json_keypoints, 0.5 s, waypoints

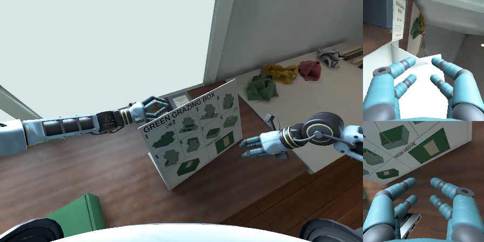R 347 -239 146, 14 44 -89, 17 -89 -41, 24, tips 19 -20 131, 19 20 131, -19 20 131, -19 -20 131. L 522 75 179, 40 -91 -11, 23 -1 97, 26, tips 18 21 131, 19 -21 131, -19 -21 131, -19 21 131. Base. Head 0 54. Camera 125 2 634, 59 0 -81, 0 -100 0
{"right": {"points": [330.1, -291.7, 252.3, 343.0, -219.6, 154.7, 350.6, -258.8, 136.6], "thumb": [18.8, -20.0, 130.8], "index": [18.6, 20.0, 130.7], "middle": [-18.6, 20.0, 131.1], "ring": [-18.6, -19.8, 131.2]}, "left": {"points": [474.1, 184.0, 191.5, 527.2, 74.4, 201.1, 516.5, 74.8, 156.6], "thumb": [18.4, 21.1, 130.8], "index": [18.6, -20.9, 131.1], "middle": [-18.6, -20.9, 131.3], "ring": [-18.6, 20.8, 130.6]}, "base": [0.0, 0.0, 0.000], "head": [0.002, 0.942]}

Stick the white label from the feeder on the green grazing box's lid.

{"right": {"points": [331.7, -293.2, 251.2, 344.4, -220.9, 153.8, 352.0, -260.1, 135.6], "thumb": [18.8, -20.7, 130.9], "index": [18.6, 19.9, 130.7], "middle": [-18.6, 20.1, 131.0], "ring": [-18.6, -19.1, 130.9]}, "left": {"points": [495.0, 154.0, 109.3, 547.0, 43.9, 118.6, 536.2, 44.5, 74.1], "thumb": [18.4, 21.2, 130.8], "index": [18.6, -20.7, 130.6], "middle": [-18.6, -20.8, 131.4], "ring": [-18.6, 21.1, 130.7]}, "base": [0.0, 0.1, 0.000]}
